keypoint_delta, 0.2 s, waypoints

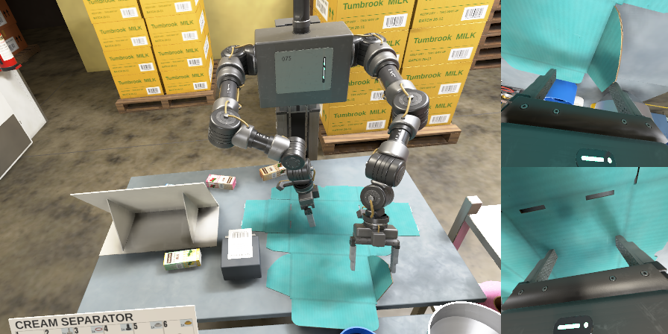R 141 889 804, 21 98 -1, 6 0 100, 110. L 276 830 524, -9 85 -52, 99 3 -11, 100. Base. Camera 1685, -6 63 77, 100 9 0

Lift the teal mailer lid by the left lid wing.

R500514501500500496499500505 L507501497491500501509501500 B500500500
